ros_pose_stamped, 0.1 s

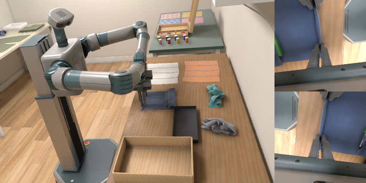R 498 -81 13, 0 1 -100, 100 1 0, 7. L 498 44 13, 0 -1 -100, -100 -1 0, 7. Base. Camera 711 -1421 895, -15 85 -50, 99 10 -13
right_pose: {position: {x: 0.4980, y: -0.0813, z: 0.0132}, orientation: {x: -0.703, y: -0.711, z: -0.004, w: 0.000}}
right_gripper: {position: 0.0073}
left_pose: {position: {x: 0.4983, y: 0.0435, z: 0.0133}, orientation: {x: 0.712, y: -0.702, z: 0.004, w: 0.002}}
left_gripper: {position: 0.0069}
base: {forward: 0.0000, left: 0.0000, turn_left: 0.000}

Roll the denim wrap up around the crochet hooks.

right_pose: {position: {x: 0.4999, y: -0.0818, z: 0.0084}, orientation: {x: -0.703, y: -0.711, z: -0.001, w: 0.000}}
right_gripper: {position: 0.0053}
left_pose: {position: {x: 0.5006, y: 0.0439, z: 0.0095}, orientation: {x: 0.712, y: -0.703, z: 0.005, w: 0.003}}
left_gripper: {position: 0.0054}
base: {forward: 0.0000, left: -0.0002, turn_left: 0.000}
